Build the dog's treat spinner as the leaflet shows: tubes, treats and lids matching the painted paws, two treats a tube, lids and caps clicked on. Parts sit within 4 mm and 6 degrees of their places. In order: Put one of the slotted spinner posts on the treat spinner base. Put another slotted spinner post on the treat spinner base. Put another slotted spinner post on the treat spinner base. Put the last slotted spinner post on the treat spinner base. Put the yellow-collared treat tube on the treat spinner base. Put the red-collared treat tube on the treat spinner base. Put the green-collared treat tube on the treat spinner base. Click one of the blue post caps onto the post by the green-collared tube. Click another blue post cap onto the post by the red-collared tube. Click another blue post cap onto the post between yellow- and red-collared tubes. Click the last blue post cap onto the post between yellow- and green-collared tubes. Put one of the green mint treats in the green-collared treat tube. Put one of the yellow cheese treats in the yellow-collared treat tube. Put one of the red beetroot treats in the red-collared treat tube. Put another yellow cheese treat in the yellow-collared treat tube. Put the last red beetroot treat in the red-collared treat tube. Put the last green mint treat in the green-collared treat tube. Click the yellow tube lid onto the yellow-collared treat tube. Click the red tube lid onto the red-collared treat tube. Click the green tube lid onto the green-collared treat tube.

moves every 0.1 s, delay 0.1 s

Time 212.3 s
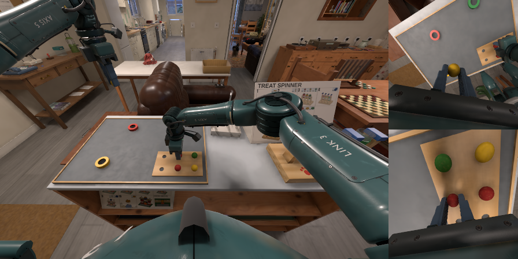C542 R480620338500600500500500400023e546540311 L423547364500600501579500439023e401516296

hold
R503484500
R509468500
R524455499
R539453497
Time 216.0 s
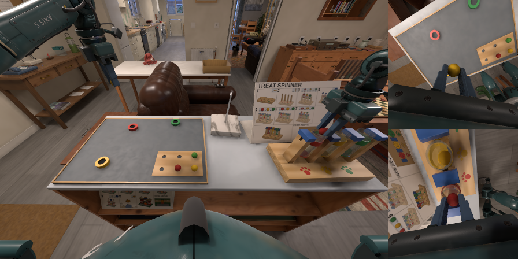C542 R610574331500600500503500400023e629527259 L423547364500600501579500439023e401516296

hold
R500500500
hold
hold
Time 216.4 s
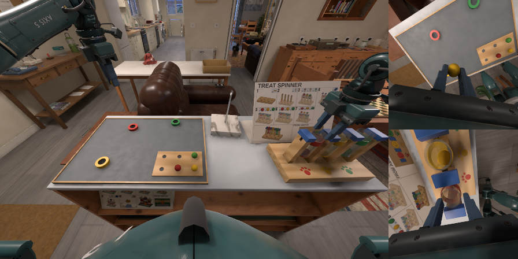C542 R610575331500600500503500400042e629527259 L423547364500600501579500439023e401516296

hold
hold
R498499500
R485494499
R470489498
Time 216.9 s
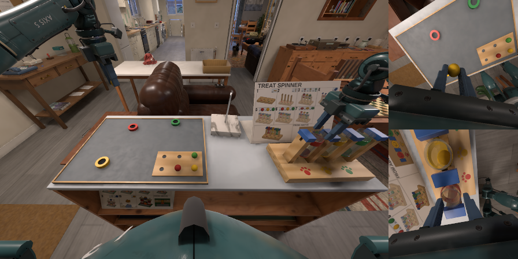C542 R607574331500600500503500400042e629527259 L423547364500600501579500439023e401516296

R452491497
R439497495500500500504e492490517
R433500495e488487523
R433500495500501500500e485487527
